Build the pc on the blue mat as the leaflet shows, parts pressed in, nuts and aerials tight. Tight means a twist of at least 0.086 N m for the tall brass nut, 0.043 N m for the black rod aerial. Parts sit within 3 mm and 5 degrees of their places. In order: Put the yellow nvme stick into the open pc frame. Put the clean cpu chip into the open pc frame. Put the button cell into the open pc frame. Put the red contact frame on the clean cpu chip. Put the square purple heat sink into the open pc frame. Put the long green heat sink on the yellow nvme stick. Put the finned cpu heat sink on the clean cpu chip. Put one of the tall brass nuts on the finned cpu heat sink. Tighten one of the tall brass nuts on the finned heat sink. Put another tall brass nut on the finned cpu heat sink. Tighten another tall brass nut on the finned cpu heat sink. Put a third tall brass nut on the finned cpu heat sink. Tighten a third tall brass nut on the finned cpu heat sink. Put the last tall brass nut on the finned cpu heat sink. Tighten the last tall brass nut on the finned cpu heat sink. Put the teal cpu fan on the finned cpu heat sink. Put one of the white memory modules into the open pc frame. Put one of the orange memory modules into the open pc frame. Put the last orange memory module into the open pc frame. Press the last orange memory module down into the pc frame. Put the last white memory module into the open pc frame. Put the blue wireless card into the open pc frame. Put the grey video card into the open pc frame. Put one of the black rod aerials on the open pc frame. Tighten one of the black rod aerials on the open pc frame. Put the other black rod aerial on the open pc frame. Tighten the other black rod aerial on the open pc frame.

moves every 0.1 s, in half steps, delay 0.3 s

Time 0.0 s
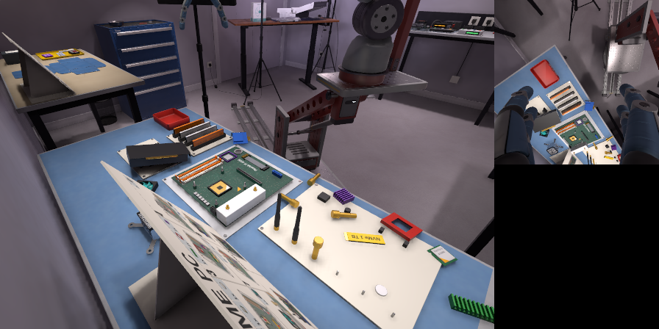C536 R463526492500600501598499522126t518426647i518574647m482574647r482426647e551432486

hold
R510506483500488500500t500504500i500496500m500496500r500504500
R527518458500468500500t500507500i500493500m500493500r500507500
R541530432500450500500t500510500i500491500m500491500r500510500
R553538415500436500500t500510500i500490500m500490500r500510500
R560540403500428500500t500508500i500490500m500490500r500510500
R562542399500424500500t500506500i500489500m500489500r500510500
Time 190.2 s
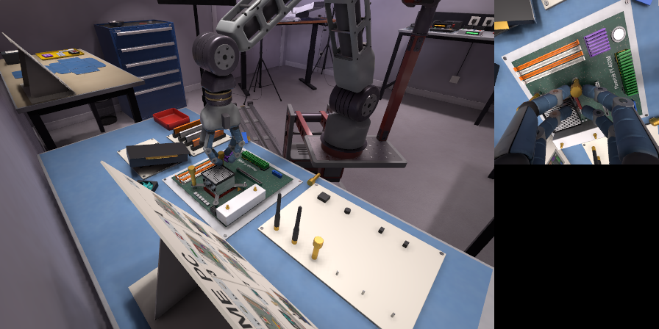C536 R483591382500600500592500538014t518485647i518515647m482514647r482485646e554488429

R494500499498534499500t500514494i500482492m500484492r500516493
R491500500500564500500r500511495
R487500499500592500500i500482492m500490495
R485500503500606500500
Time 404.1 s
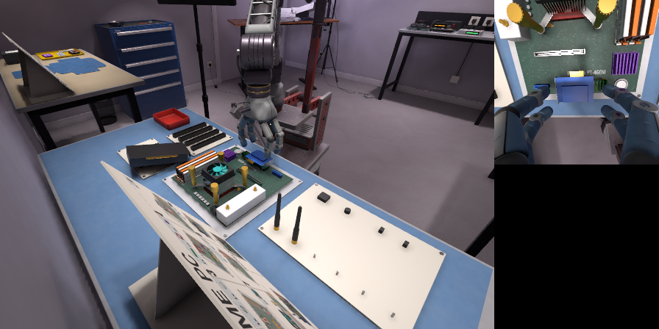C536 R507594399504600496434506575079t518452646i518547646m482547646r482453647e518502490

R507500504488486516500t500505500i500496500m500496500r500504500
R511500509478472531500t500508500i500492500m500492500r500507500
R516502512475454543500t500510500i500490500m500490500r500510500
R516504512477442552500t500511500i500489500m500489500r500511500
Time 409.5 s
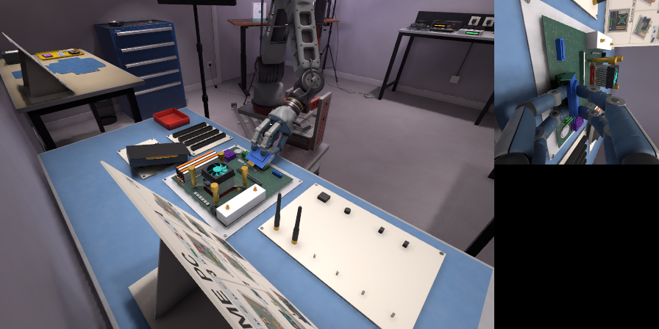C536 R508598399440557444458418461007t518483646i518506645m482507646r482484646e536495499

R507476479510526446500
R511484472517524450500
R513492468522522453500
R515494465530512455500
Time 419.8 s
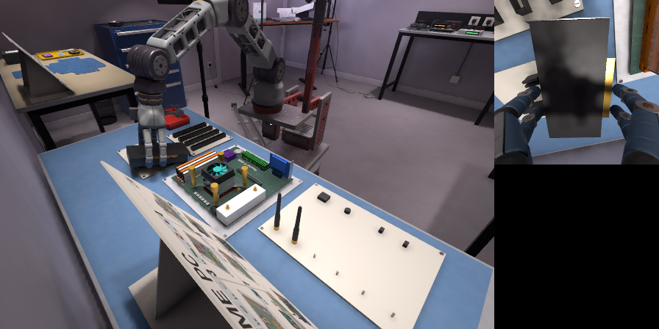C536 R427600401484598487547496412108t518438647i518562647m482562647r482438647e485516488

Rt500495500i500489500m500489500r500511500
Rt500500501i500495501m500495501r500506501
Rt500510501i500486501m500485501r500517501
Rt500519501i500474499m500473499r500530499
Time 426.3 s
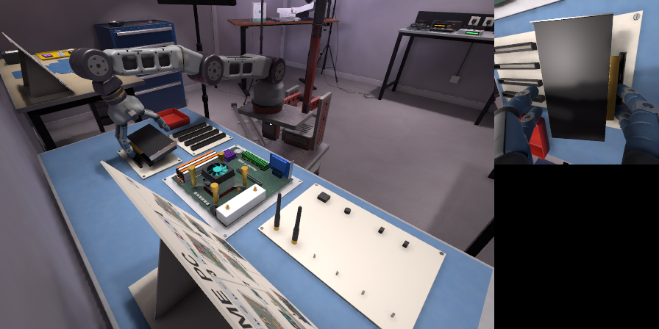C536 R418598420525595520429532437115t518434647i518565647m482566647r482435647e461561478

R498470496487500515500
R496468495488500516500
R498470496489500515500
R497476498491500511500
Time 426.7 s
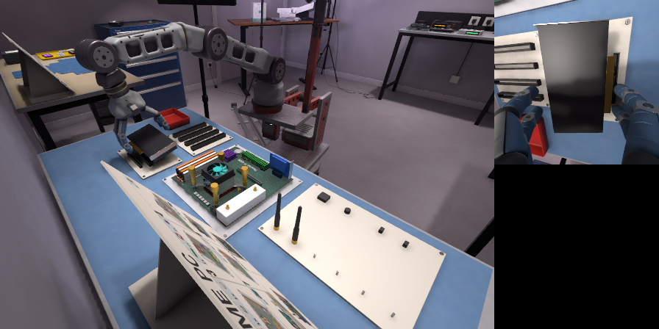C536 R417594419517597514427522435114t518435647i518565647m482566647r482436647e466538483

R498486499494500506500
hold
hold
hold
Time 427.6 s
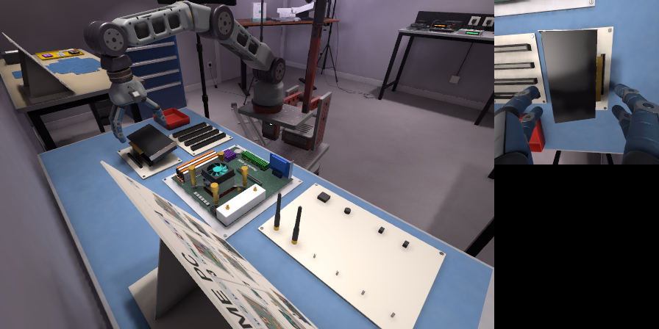C536 R416588418506600505425508434114t518435647i518565647m482566647r482436647e471525488

R490500513 B503503503
R489500515500502500500 B503504504
R487500518 B503504504
R484500521500502500500 B504504504
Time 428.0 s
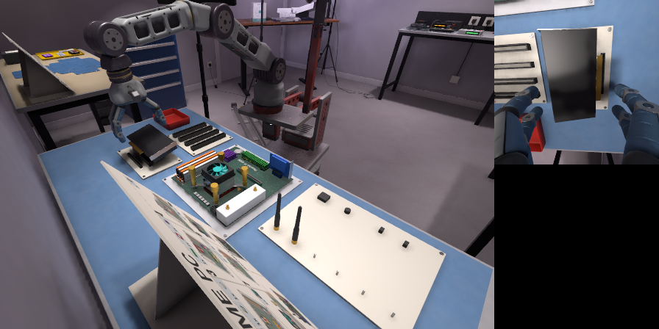C536 R416588419506600505425508434114t518435647i518565647m482566647r482436647e472524488

R483500522 B504504505
R483500525500502500500 B504505506
R481498529 B505506506
R478500531500504500500 B506506506
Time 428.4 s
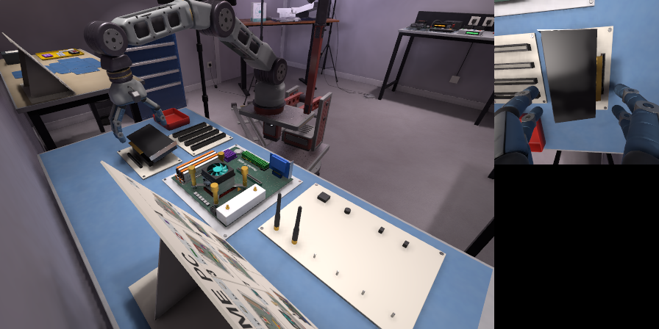C536 R416588419506600505425508434114t518435647i518565647m482566647r482436647e472523487

R475500532 B506507507
R476500534500502500500 B506507507
R476500534500502500500 B507507508
R473500540500504500500 B507508508
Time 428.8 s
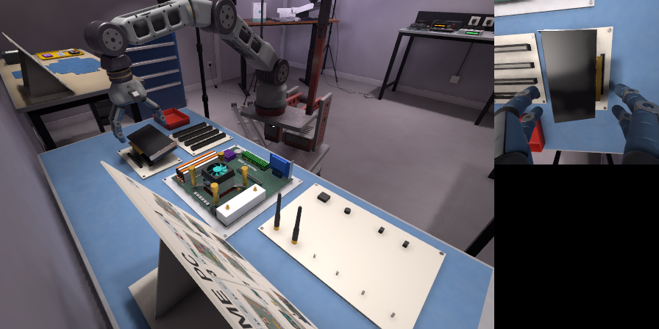C536 R416588418507600505425508434114t518435647i518565647m482566647r482436647e474520486

R473500540500504500500 B507508509
R471500543502504501500 B508508509
R470500545502504501500 B508509509
R469500547500504500500 B508509510
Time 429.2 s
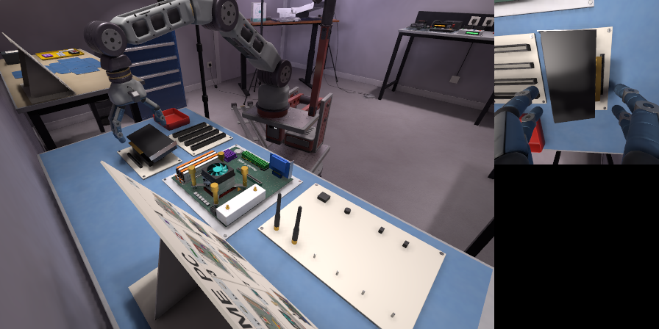C536 R416588418507600505425508434114t518435647i518565647m482566647r482436647e476518484

R466500547500504500500 B509509510
R467500550500504500500 B510509510
R467498550500504500500 B510510511
R465500554500504500500 B510511511
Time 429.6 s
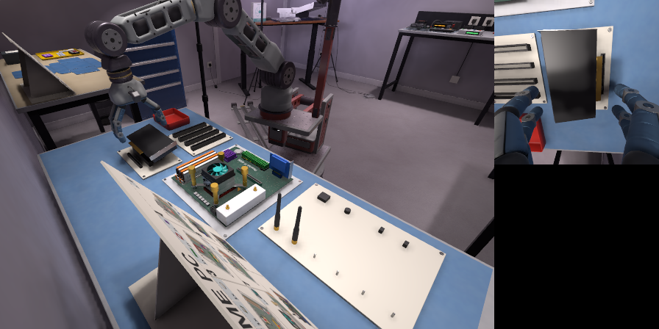C536 R416588418506600505425508434114t518435647i518565647m482566647r482436647e478515481

R465500554500504500500 B511510512
R463500557500506500500 B511510512
R463500557 B511511512
R464498560502504501500 B512511512
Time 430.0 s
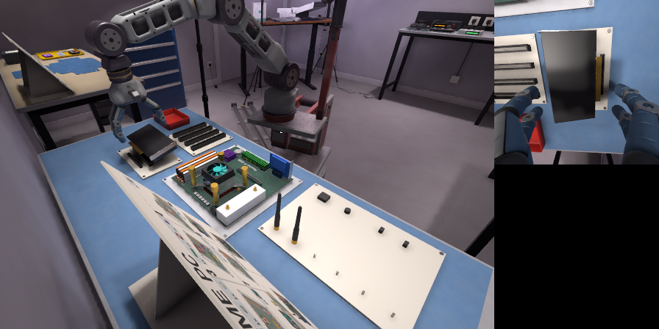C536 R417588418507600505425508434114t518435647i518565647m482566647r482436647e481513478

R463502562502506501500 B512511512
R463500562500506500500 B512511513
R463500562500506500500 B513511513
R463500562 B513511513
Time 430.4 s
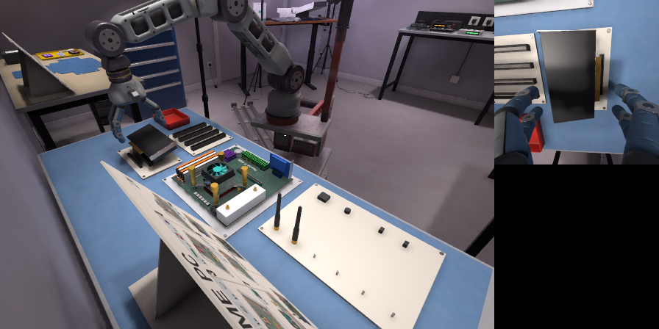C536 R416588418507600505425509434114t518435647i518565647m482566647r482436647e484511474

R462498563500504500500 B513511513
R461500565500506500500 B513511514
R461500565500506500500 B514511514
R462500566500506500500 B514510514
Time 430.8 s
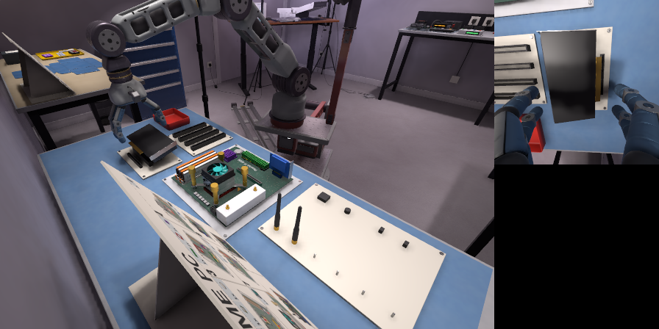C536 R417588418506600505425508434114t518435647i518565647m482566647r482436647e487509470

R461500568502506501500 B514511513
R461498568502506501500 B514511513
R462500566500504500500 B515510514
R462500566500504500500 B514510514
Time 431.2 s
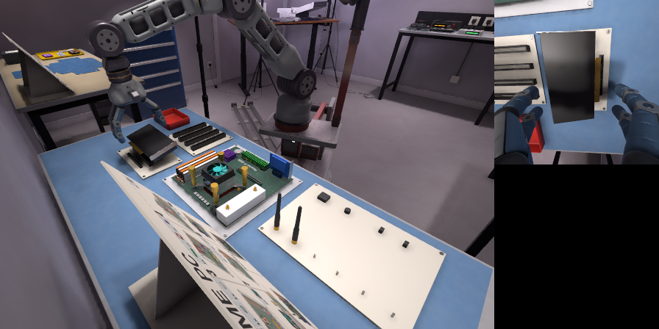C536 R417588418507600505425508434114t518435647i518565647m482566647r482436647e489508466

R462500566500506500500 B514511514
R464500567500506500500 B515510514
R464500567500506500500 B515510513
R464500567502506501500 B514510513
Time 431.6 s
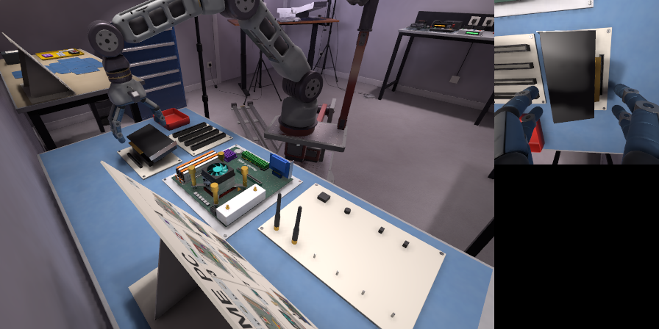C536 R417588418507600505425508434114t518435647i518565647m482566647r482436647e492507461

R464500567502506501500 B515509514
R465500565500504500500 B515509514
R465500565500504500500 B515509513
R468500565500506500500 B514509513
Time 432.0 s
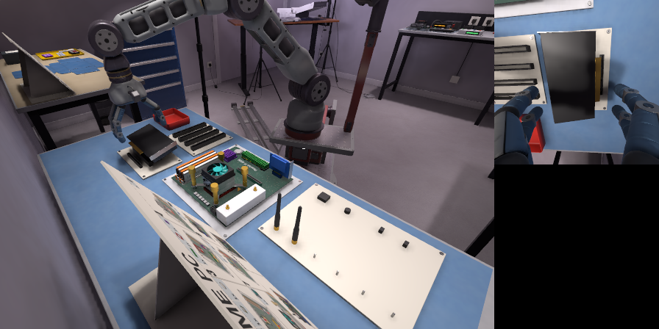C536 R417588418507600505425508434114t518435647i518565647m482566647r482436647e495507456

R469502563500506500500 B514509513
R469498563501504503500 B514508513
R467502562502504501500 B514508512
R470498561500506500500 B514508512
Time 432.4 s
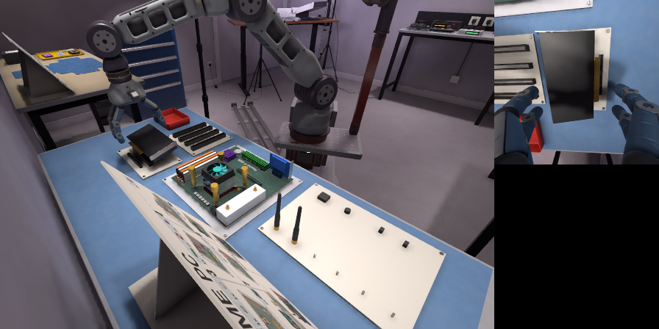C536 R417588418507600505425509434114t518435647i518565647m482566647r482436647e497508451

R472502558 B514507512
R472500558500504500500 B514507512
R472500558502504501500 B513507512
R474500554502506501500 B513506511
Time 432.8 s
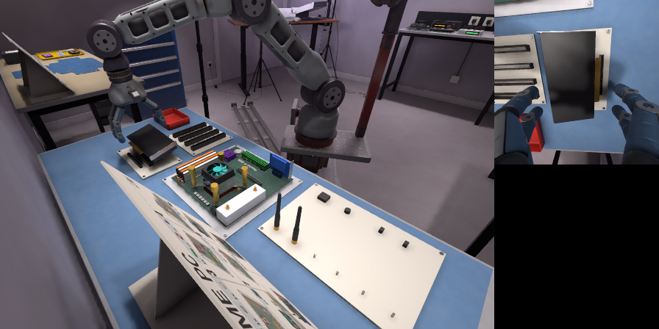C536 R417588418506600505425508434114t518435647i518565647m482566647r482436647e500509447

R475500552 B512506511
R475502552500504500500 B512506511
R478498550500504500500 B512505510
R478502547500504500500 B512505509
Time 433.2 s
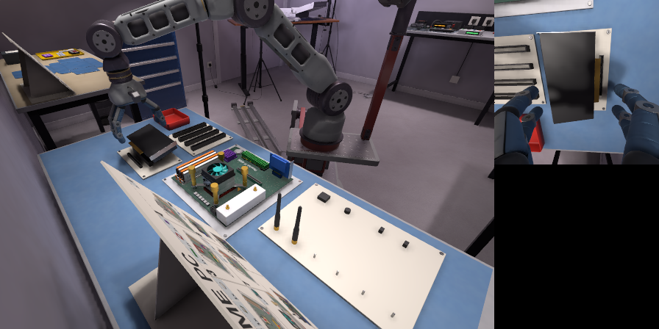C536 R417588417506600506425508434114t518435647i518565647m482566647r482436647e501510443

R479498545500504500500 B511505510
R479502545500504500500 B510505510
R481500542500504500500 B510505509
R482500540 B510504508
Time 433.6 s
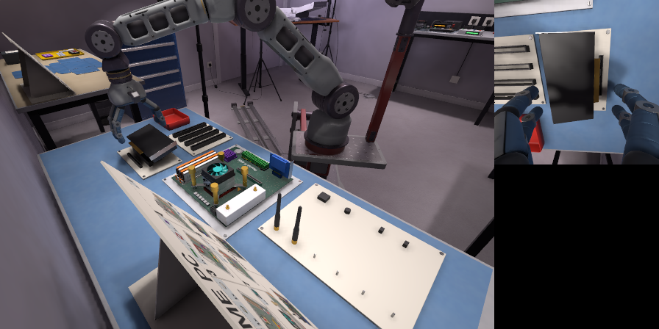C536 R417588417506600505425508434114t518435647i518565647m482566647r482436647e502512439

R484500537500502500500 B509504507
R485500538500504500500 B508504507
R486500533 B508503507
R487500532500502500500 B508502507
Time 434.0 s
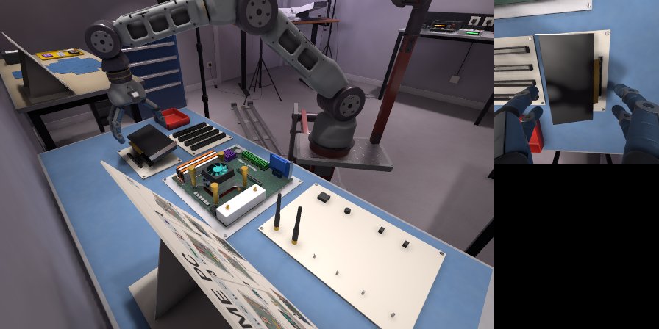C536 R417588417506600505426508434114t518435647i518565647m482566647r482436647e504514436

R488500530500502500500 B507503506
R488500525 B506503505
R488500525502502501500 B506502505
R490502522 B505502504
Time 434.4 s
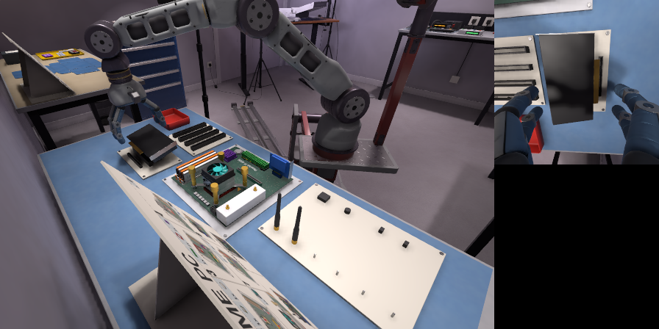C536 R417588417507600505426508434114t518435647i518565647m482566647r482436647e504515434

R492500518500502500500 B505502504
R493500517 B504501504
R494500515 B503501503
R495498513500502500500 B503501502
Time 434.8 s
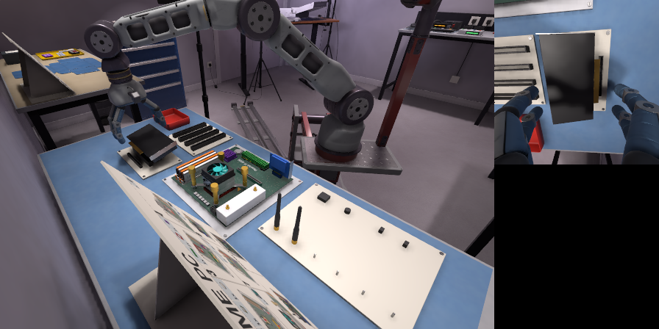C536 R417588417506600506426508434114t518435647i518565647m482566647r482436647e505517432

R495500509 B503501502
R497500505
hold
hold
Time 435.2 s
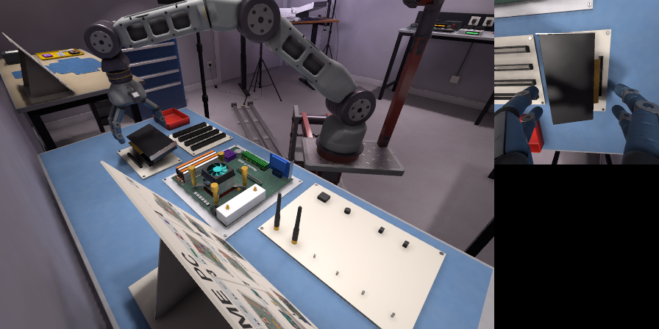C536 R417588417506600505425508434114t518435647i518565647m482566647r482436647e505518431

R500500500
hold
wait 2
R500498500
Re500512500
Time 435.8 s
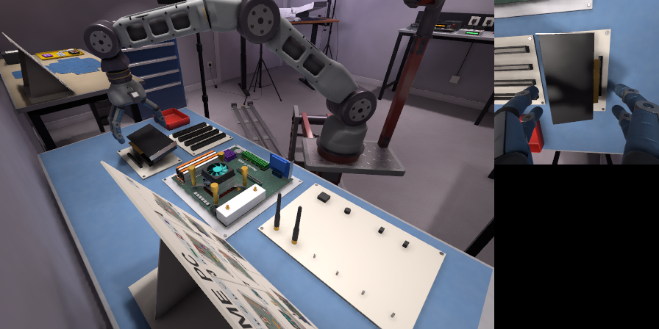C536 R417588417506600505425508434114t518435647i518565647m482566647r482436647e505518431

Re503522499
Re503528499
Re503532499
Re500536500
Re500540500
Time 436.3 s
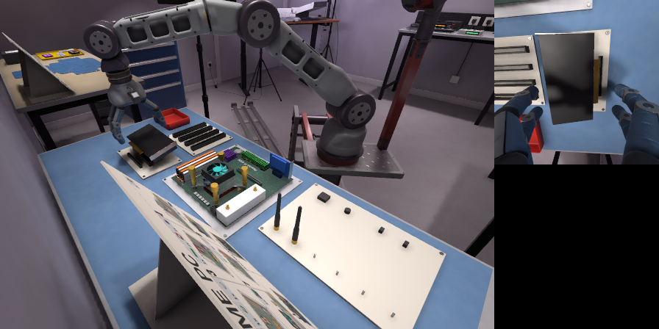C536 R417588417506600505425508434114t518435647i518565647m482566647r482436647e505520431

Re498540499
Re498540499
R500500500e497534501
Re496528500
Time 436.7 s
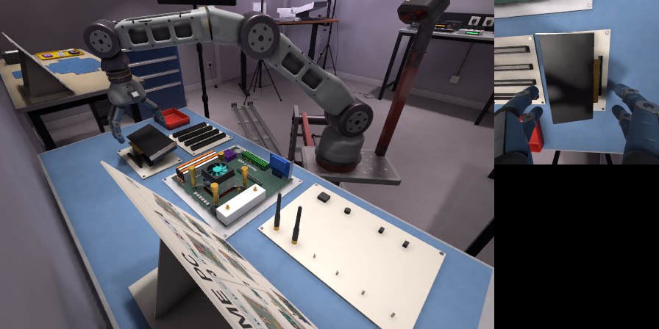C536 R417588417506600505425508434114t518435647i518565647m482566647r482436647e506527431

R500502500
hold
hold
hold
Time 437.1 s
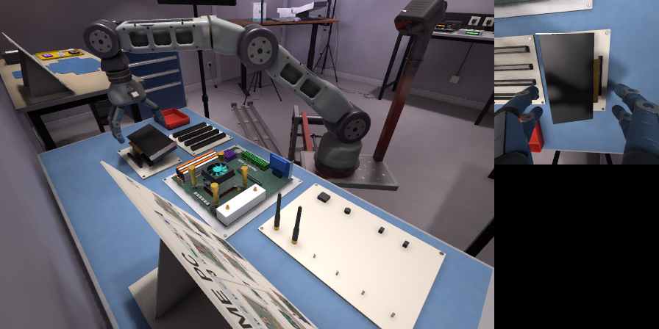C536 R417588417506600505425508434114t518435647i518565647m482566647r482436647e505535431

hold
R510500499490484510500t500502500i500497500m500497500r500502500
R522498501481466521500t500506500i500494500m500494500r500505500
R535494504475458532500t500509500i500491500m500491500r500508500
R539502504473456540500t500510500i500490500m500490500r500510500
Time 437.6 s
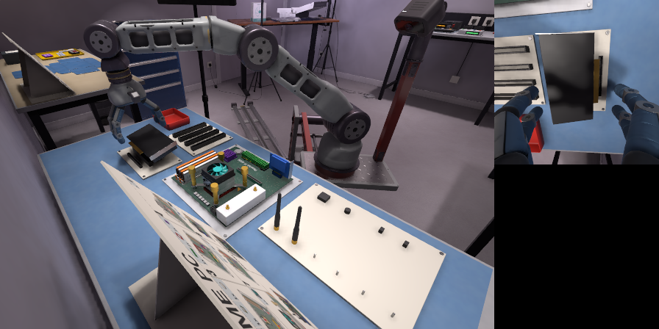C536 R417588417506600505425508434114t518435647i518565647m482566647r482436647e505535431

R545498502469462547500t500508500i500489500m500489500r500511500
R550500501464474551500t500506500i500489500m500489500r500511500
R551504504461486549500t500505500i500489500m500489500r500511500
R542508508459506536500t500506500i500490500m500489500r500511500
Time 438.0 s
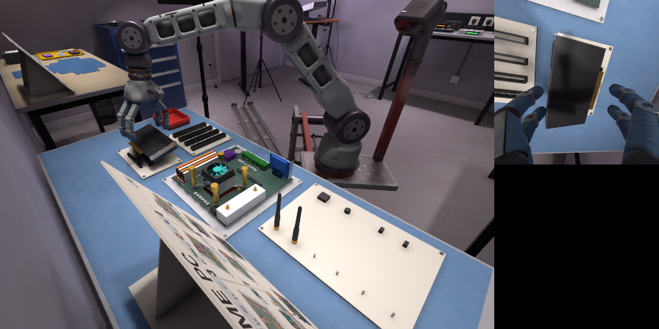C536 R423588416486598487448482416096t518444647i518556647m482557647r482443647e524515438

R531512506458522522500t500507500i500495500m500495500r500504500
R526512503457526515500t500508500i500496500m500496500r500504500
R520516502454530508500t500497500
R515520502451534502500t500504500i500487499m500487499r500513499
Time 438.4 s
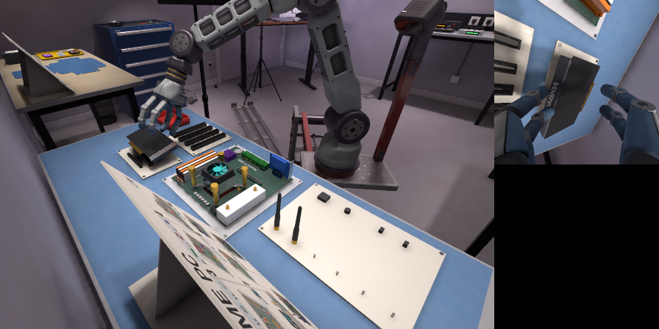C536 R432588416458581459469445422075t518451647i518543647m482543647r482457647e546502445

R511530501464524498500t500503500i500499500m500499500r500501500
R508536502484510500500
R505526499496502500500t500503500
R503510499
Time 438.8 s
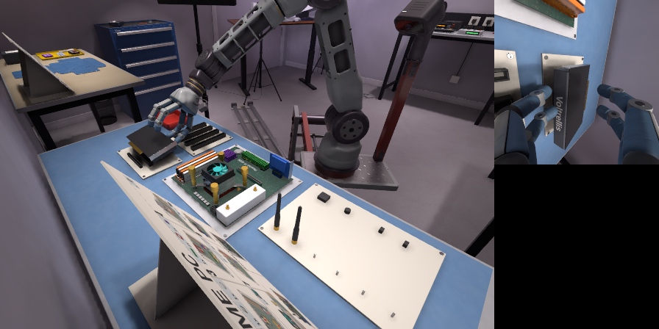C536 R436591416442561446460421453066t518455647i518537647m482538647r482462647e551500448

hold
hold
hold
hold
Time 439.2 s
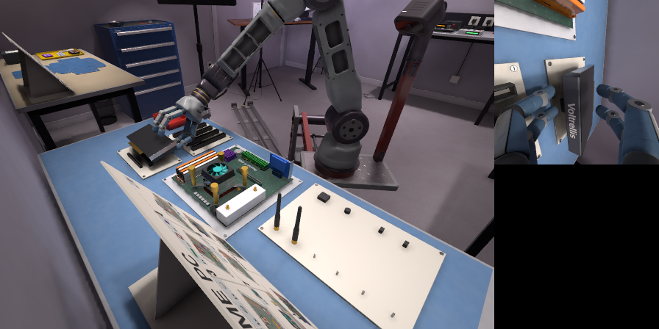C536 R437596416439557445458418461062t518461647i518539647m482539647r482461647e548501448

hold
R493500489
R486502480500498500500
R482504478
R483504481
R484504479
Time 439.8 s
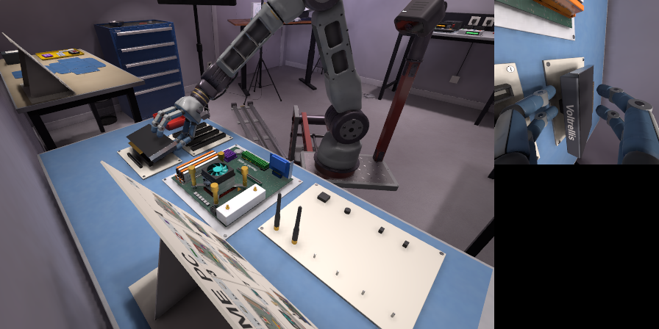C536 R436596414440557445458418461061t518461647i518539647m482539647r482461647e548501448

R486504480
R491502488
hold
hold
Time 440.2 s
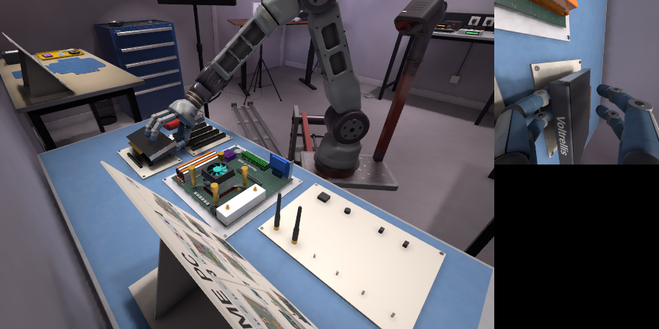C536 R433597410440557444458418461062t518461647i518539647m482539647r482461647e545503446

R500500500
Ri500498500m500498500r500502500
R500496500i500495500m500495500r500505500
R500494500i500491500m500491500r500509500
R500490500i500489500m500489500r500511500
R500488500500498500500i500489500m500489500r500500499
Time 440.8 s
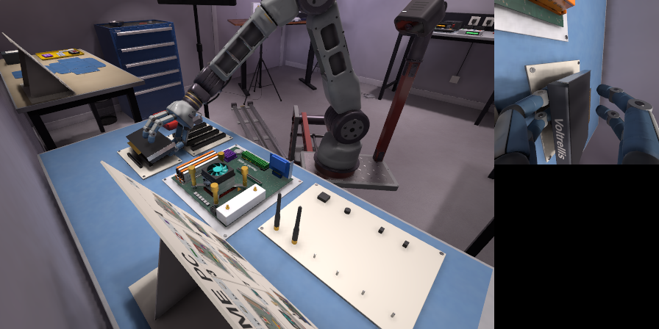C536 R432597409440557444458418461062t518461647i518538647m482539647r482461647e543503446

R502488501i500488500m500488500
R501488503500500500500i500488500m500488500
R499488502i500488500m500488500
R500488500t500506499i500494498m500494498r500510499
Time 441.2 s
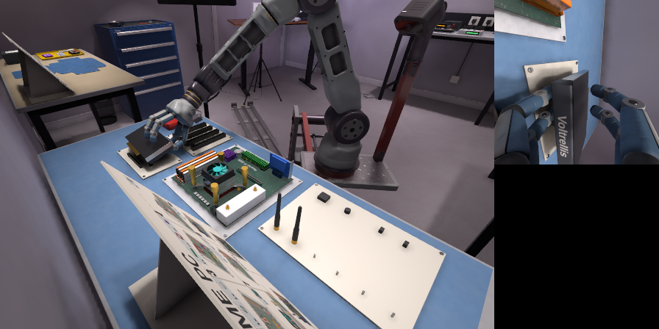C536 R432595409440557444458418461050t518461647i518528647m482528647r482466647e544503446

R502488501t500518496i500483491m500483491r500526494
R502490501t500527492i500473483m500473483r500539487
R500492500t500523493i500473484m500474484r500536486
R500494500i500474485
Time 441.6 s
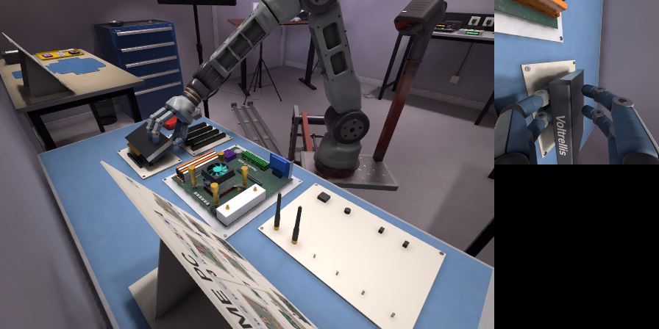C536 R432593409440557444458418461036t518462647i518515646m482515646r482463647e546502446

R500494500
Rm500475486
hold
hold
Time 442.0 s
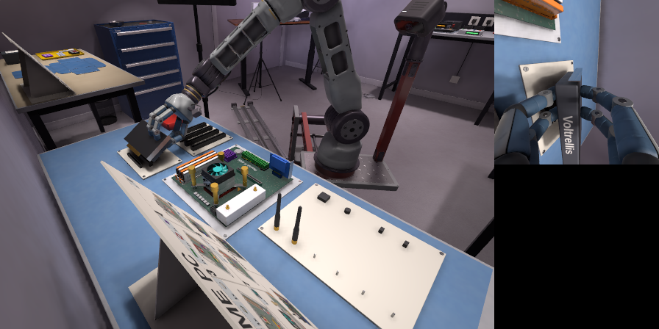C536 R432592409441558444458418461024t518470645i518511643m482511643r482470646e546502446

R508470498503498502500
R515438495510492503500
R518414489527480509500
R520408486545468514500
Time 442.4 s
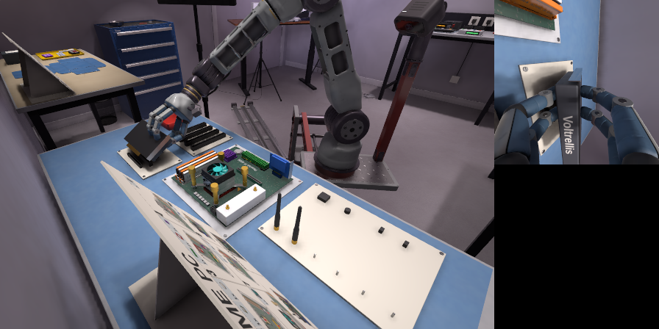C536 R432591409441558444458418461024t518470645i518511643m482511643r482470646e547502446

R542416475548464509500
R571438464546470496500
R592464456539480488500
R602484450532490484500
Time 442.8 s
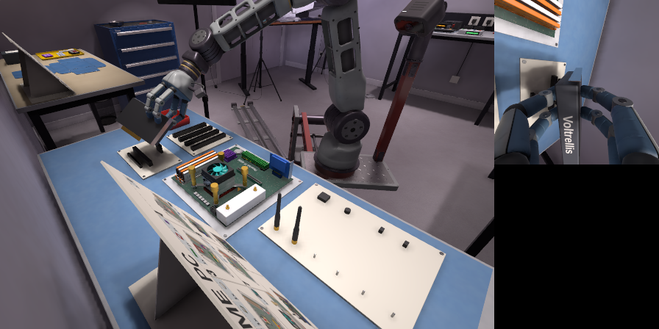C536 R437574407446567449471428437024t518470645i518511643m482511643r482470646e557498445

R607498446528496479500
R609500447526498475500
R609500447522502473500
R607500446520508472500
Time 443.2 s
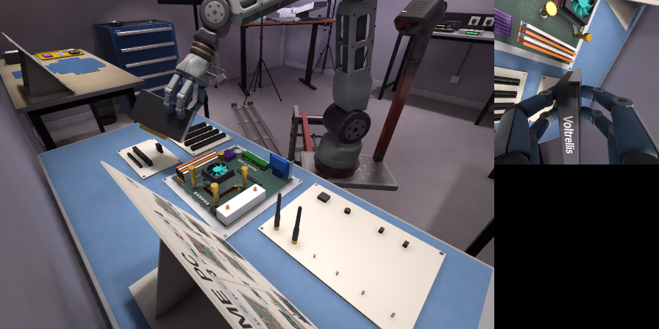C536 R457568397459584463474451417024t518471645i518511643m482511643r482470646e570495443

R608500444520514472500
R610500445520516472500
R609504447520520472500
R606512448521524471500
